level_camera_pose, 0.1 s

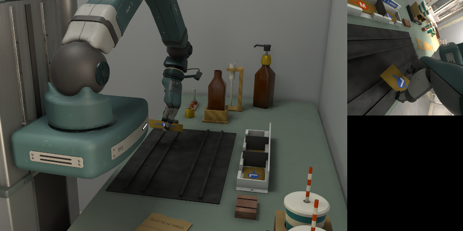R -25 448 1220, -31 94 10, 6 12 -99, 32, tips 15 13 124, 15 77 125, 7 43 69. Base. Camera 526, 0 33 95, 100 0 0
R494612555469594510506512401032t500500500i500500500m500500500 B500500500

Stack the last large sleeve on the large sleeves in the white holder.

R494611553446584508535531412017t500504500i500496500
